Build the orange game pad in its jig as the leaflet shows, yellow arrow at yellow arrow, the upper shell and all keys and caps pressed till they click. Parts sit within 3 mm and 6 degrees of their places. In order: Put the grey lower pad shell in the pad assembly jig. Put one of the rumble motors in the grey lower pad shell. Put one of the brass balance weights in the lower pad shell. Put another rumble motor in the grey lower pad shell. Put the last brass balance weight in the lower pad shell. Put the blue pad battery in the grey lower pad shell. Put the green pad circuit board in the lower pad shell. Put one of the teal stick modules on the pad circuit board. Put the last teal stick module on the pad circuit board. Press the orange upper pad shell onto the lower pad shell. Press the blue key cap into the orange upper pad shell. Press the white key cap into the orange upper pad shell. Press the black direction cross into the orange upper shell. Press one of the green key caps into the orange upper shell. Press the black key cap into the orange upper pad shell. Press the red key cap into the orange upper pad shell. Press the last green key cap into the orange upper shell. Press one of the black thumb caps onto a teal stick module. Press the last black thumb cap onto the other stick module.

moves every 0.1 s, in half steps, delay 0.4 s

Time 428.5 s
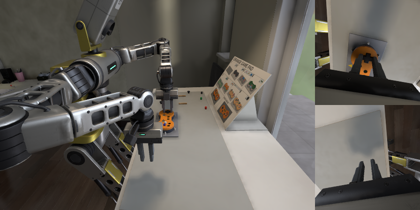C526 R484600354500600500400500509019e434536303 L507607448500600500600500490029e506530517

R500500502500500500504 L500500500
R502500512 L500492500
R502500526 L500482502
R504500552 L505472503
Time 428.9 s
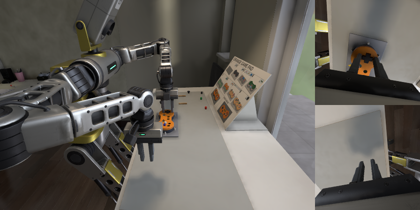C526 R484600354500600500400500509019e434536303 L507607448500600500600500491036e506530517

R505500576 L510470511
R506502598 L522478527500496502500
R506500614e636460559 L537490545500490500488
R507500616e635464577 L556498565500486500500e471498551
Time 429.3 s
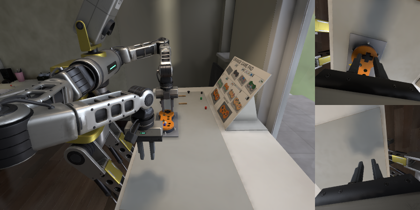C526 R484600357500600500400500510023e437535303 L507605448500600500600500491036e505529517

R506500608e617476584 L568502581500484500500e466500556
R503506589 L575500588500484500500
R503514564 L576500592500484500500
R503524536 L576502594502482500500
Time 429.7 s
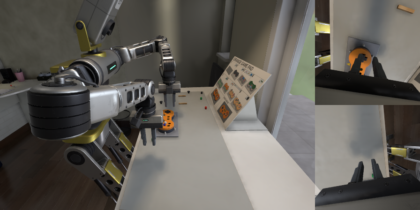C526 R486600378500600500400500509023e462528312 L511600453500600500600500495024e502528523

R502530516 L578500594502482500500
R501528504 L580500591500482500500
R500520500 L578500592500482498500
R502508500500500500500 L578500594502482498500e500500500
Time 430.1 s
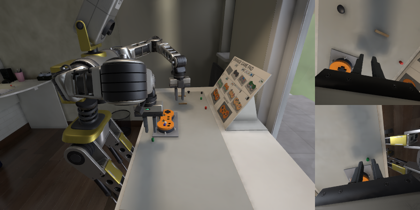C526 R486602397500600500400500509023e483525329 L527600473500600499600500507024e494529535

L578500594502482500500
L580500591500482500500
L578502590500484498500
L570500581502486498500
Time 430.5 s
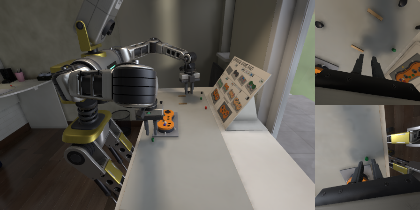C526 R486607399500600500400500510023e485529331 L542600491499600499598501519024e491531539

L558500568502486500500
L543506548502490500500
L529514530502494498500
L516524514
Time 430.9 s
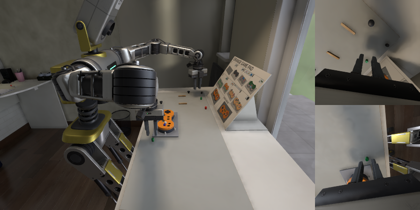C526 R487608399500600500400500510023e486529331 L562601514499600499594501534024e494533536

L506532501
L502528498
L500518500
L500508500
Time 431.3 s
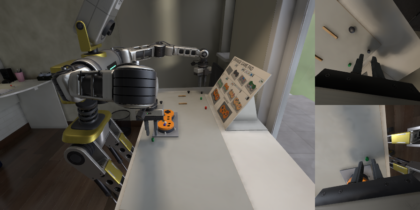C526 R487608399500600500400500509023e486529331 L571602526500600500591500541024e500537528

hold
hold
R500506498
R500512498
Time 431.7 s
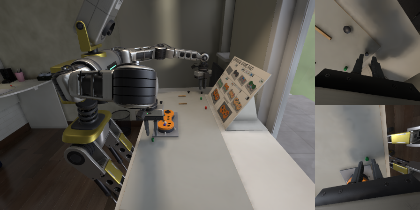C526 R487608399500600500400500509023e485529331 L572607527500600500591500541024e501540527

R502520498
R502526498
R500522500
R500514500
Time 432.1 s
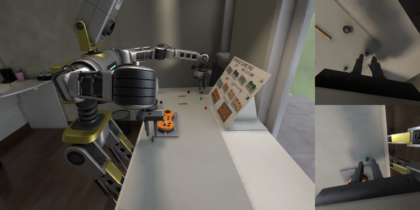C526 R486609399500600500400500509023e485529331 L572608527500600500591500541024e501540527

hold
R500502500500500500476
hold
hold
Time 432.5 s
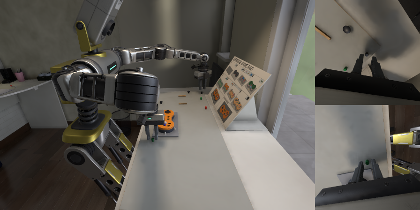C526 R487613399500600500400500510023e486532332 L572608526500600500591500541024e501540527

hold
R500498500e500494500
R500488500e498488498
R500472502e495480497
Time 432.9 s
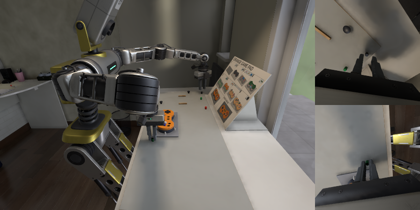C526 R487614399500600500400500510010e486533332 L572608527500600500591500541024e501540527

R506450511e499470504
R516434526e507458517
R531438546 L500502500
R544452566
R553472585
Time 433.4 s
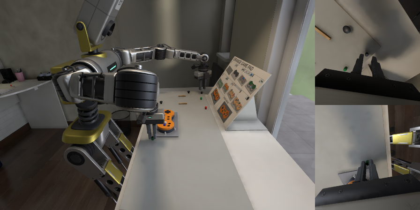C526 R487611399500600500400500510010e486530331 L572608527500600500591500541024e501540527

R558490593
R552500581
R542504565
R526512541
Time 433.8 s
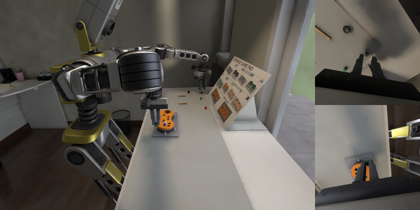C526 R493598409500600500400500510010e490523340 L572608526500600500591500541024e501540527

R515518520
R507518507
R502512502
R500506500
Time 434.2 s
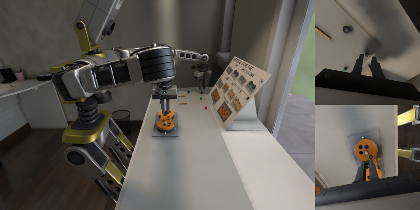C526 R504597427499600500400499510010e498524357 L572608527500600500591500541024e501540527

hold
hold
hold
hold
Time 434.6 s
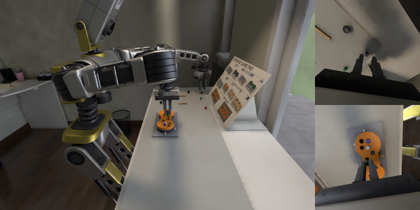C526 R506600429500600500400500510010e499526360 L572608526500600500591500541024e501540527

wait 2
R500504500
R500508500
R500514502e501498508
R500520502e503504504
R502522500e502510502
R502520498
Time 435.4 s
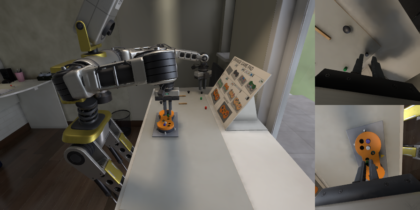C526 R506601429500600500400500510010e499527360 L572608526500600500591500541024e501540527

R500514500
R500510500
hold
hold
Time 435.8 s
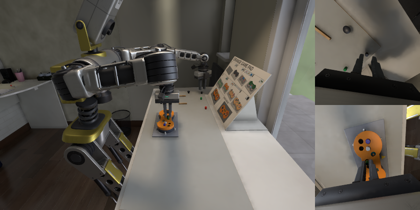C526 R506604430500600500400500509010e500528361 L572608527500600500591500541024e501540527

hold
R500506500 L498506498
R500510500 L498510498
R500514500 L498518500
R500516500 L500526500
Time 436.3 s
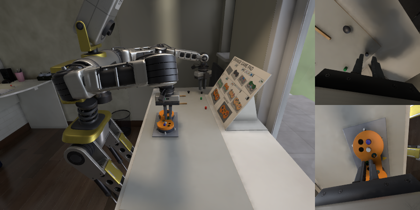C526 R506607429500600500400500509010e500529361 L572608526500600500591500541024e501540527

R500516500 L502522500
L502514500
R500512500
R500510500 L500504500
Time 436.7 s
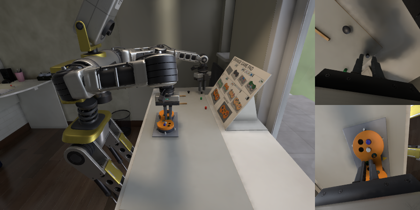C526 R506607429500600500400500510010e500529361 L571611526500600500591500541024e501541527

R500506500
R500502500
hold
hold
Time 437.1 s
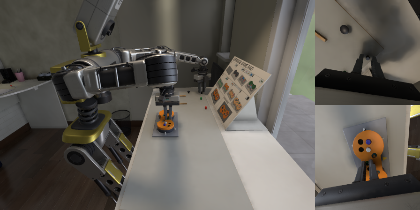C526 R506607430500600500400500510010e500529361 L571613526500600500591500541024e501543526

R500502500500500500510 L502498500500500500476
R500502500500500500507 L502500500
hold
hold
R500494500 L500494500
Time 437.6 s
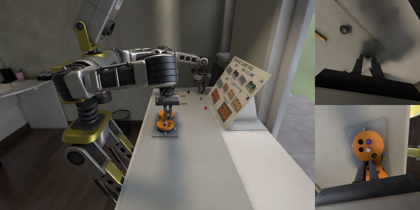C526 R506607430500600500400500509011e500529361 L571613526500600500591500541024e501543527

R500484500 L498484500
R497462496 L495462495500504500500
R497438490 L489440481500510500500
R494428475 L478432463500522502500
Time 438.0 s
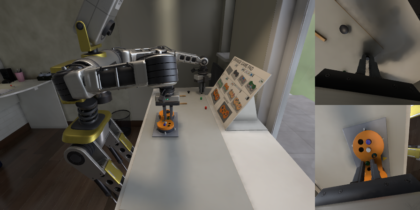C526 R506607430500600500400500509017e500529361 L572613526500600500591500541010e501543526

R487434453 L465444442500534502500
R479454428 L452462422500546500500e478464527
R474476405 L442482405498558500500
R470492389 L438496396498562502500
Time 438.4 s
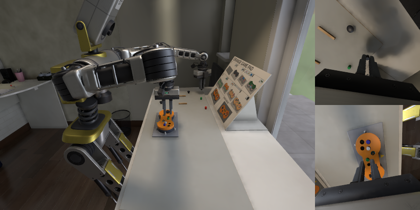C526 R506599429500600500400500510017e499525359 L571605524501600500593499538010e499538529

R469498383e426504394 L438500394498564502500
R467500382e412508396 L438500394498564502500
R467502382e399518402 L436500394498564500500
R469502383 L438502394500564500500
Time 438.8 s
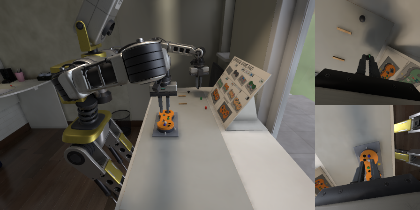C526 R501588410500600500400500510017e491519343 L559596505501600500600500498010e495531535

R469502383 L438500396500564502500
R470502393 L436500394498564502500
R475502409 L436502394498562500500e531492447
R482504432 L438502396500562500500
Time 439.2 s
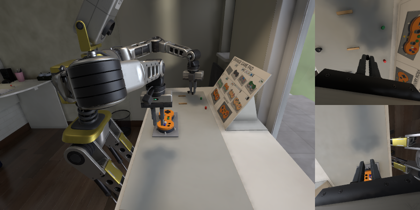C526 R494588384500600501400500510017e472522320 L545596482500600500587500451010e495529534

R490510457 L439500398500564502500
R495514477 L438500396498564502500
R499510492 L438500396498562500500
R502506498 L438500396498562500500
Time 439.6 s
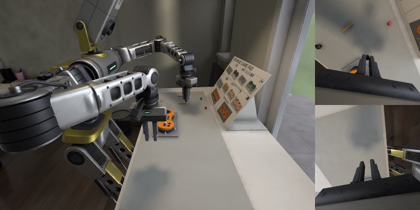C526 R488588363500600501400500510017e446530306 L532597458500600500555500416010e501528525

L439500398498562500500e517498409
L445502411500554500500
L457502427500544500500
L470506448498532500500
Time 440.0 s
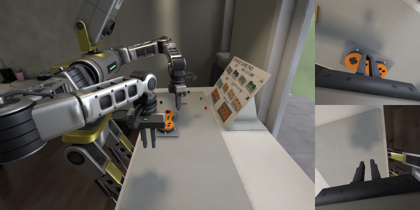C526 R487590359500600500400500509017e440533304 L518596435500600500509500400010e508528508

L482514470498518500500
L492518487
L499514496500502500500
L500508500
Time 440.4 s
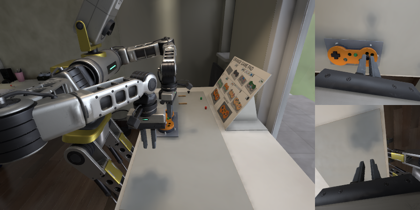C526 R487591358500600500400500510017e440533304 L507597417500600501470500405010e511528489

hold
hold
hold
hold
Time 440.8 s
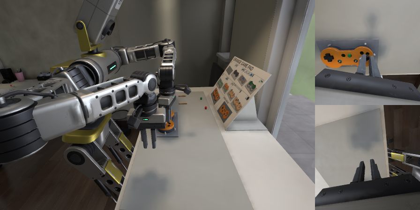C526 R487591358500600500400500509017e440533304 L506600414500600500465500406010e511530485

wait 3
L502504500
L502508500
L500516500
L500520500
L500522500
L500522500
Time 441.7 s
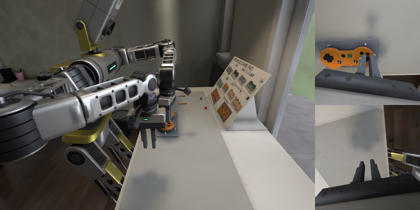C526 R487591358500600500400500510017e440533304 L506601414500600500465500406010e511530485

L500518500
L500510500
L500506500
hold
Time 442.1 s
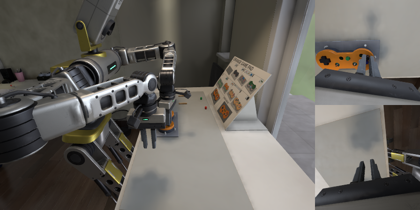C526 R487591358500600500400500510017e440533304 L506605414500600500465500406010e511533484

hold
L500510500
L500512500
L500514500
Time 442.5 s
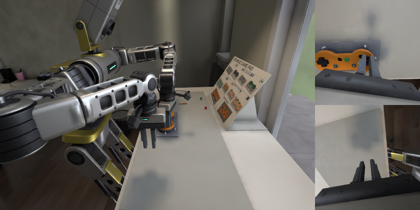C526 R487590358500600500400500510017e440533304 L506606414500600500465500406010e511534484

L500516500
hold
hold
L500512500
L500510500
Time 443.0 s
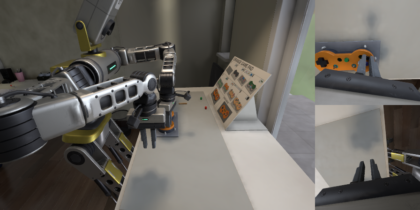C526 R487590359500600500400500510017e440533304 L506607414500600500465500406010e511534484

L500506500
L500504500
R500500500 L500502500
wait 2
L500502500500500500510
L500502500500500500507
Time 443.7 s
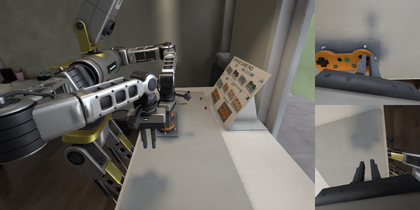C526 R487591358500600500400500509017e440533304 L506607414500600500465500406010e511534484

hold
L500492500
L500482502
L505472503
L511470508500498500500
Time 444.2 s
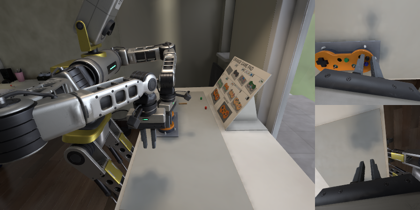C526 R487591358500600500400500509017e440533304 L506607414500600500465500406017e511534484

L526480523500492500500
L544492540500488500507
L565498557500484500500
L579500571500480500500
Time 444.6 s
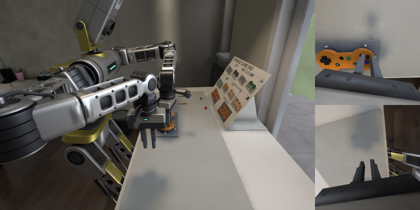C526 R487591358500600500400500510017e440533304 L506603414500600500465500406017e511532485

L586500578500478500500
L590500580500476500500e490500558
L590500580500476500500e490498546
L590500580500478500500
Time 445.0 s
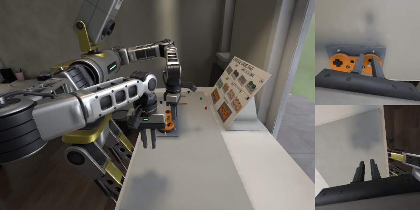C526 R487591358500600500400500510017e440533304 L515600423500600500473500404024e511531493

L591500582502478500500
L590502580502476500500
L584500575500478498500
L577502570500480498500
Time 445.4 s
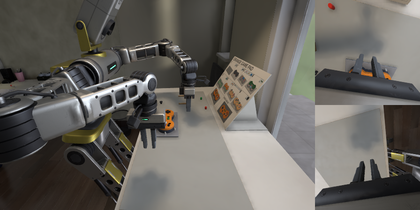C526 R487591359500600500400500510017e440533304 L535600440499600500491500400024e509531506

L560506554502484500500
L542512536502490500500
L523524517
L509532507500498498500
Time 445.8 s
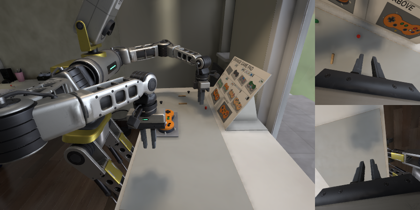C526 R487591358500600500400500510017e440533304 L554600458499600500508500400024e508533512

L502528502
L500518500
L500510500
hold
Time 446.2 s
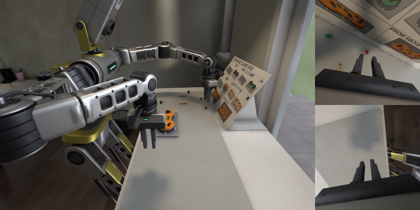C526 R487591358500600500400500510017e440533304 L564603467499600500516500401024e508536510

hold
hold
hold
hold
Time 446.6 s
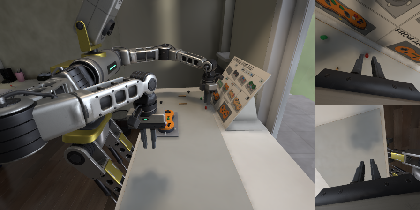C526 R487591358500600500400500510017e440533304 L564608467500600500517500401024e508538510

hold
L500504500
L500510500
L498520500
L498524500
L500522500
L500514500
L500506500
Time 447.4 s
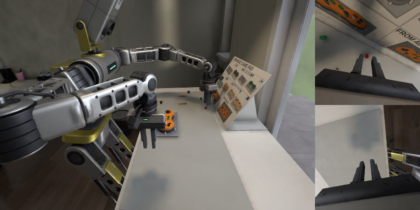C526 R487591359500600500400500509017e440533304 L565609467500600500517500401024e508539510

L500502500500500500476
hold
hold
hold
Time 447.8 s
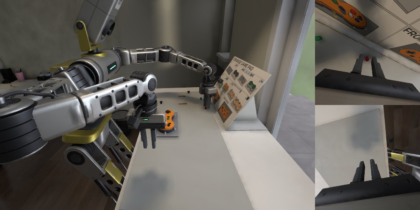C526 R487591359500600500400500510017e440533304 L564613467500600500517500401024e508541510

L500498500
L500488500
L498472498
L491450491500498500500
L477434481500496500500
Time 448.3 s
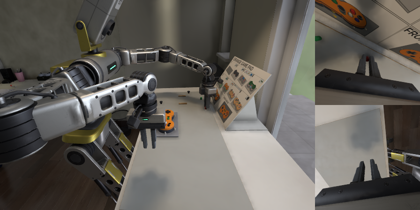C526 R487591358500600500400500510017e440533304 L564613467500600500517500401010e508541510

L456438464500494500500e497460508
L438452448500492502500e496460503
L424474434500490502500
L412492426500488500500
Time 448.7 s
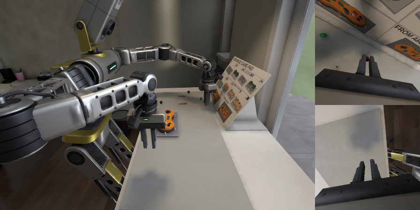C526 R487591359500600500400500510017e440533304 L563605466500600500517500402010e508538511

L408498420500488500500
L406498421500488502500
L406500423498488502500
L408502422498488500500
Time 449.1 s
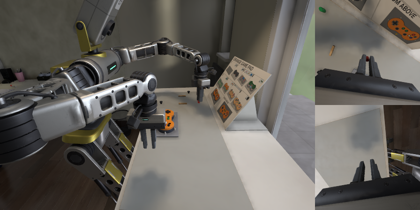C526 R487591358500600500400500510017e440534304 L548597453500600500524500403010e507530512

L410500424500488500500
L415500429500488502500
L431502441500490502500
L449504457498492500500
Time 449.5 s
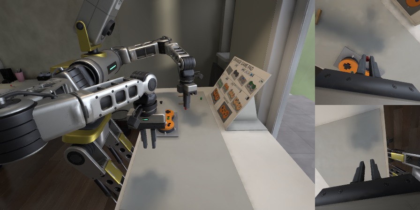C526 R487591358500600500400500510017e440534304 L528597436500600500533500406010e509528506

L470510476
L486516490
L495516497
L500512498
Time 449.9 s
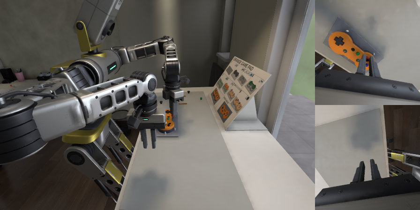C526 R487591358500600500400500510017e440533304 L511597422500600501540501408010e511527493

hold
L500502500
hold
hold
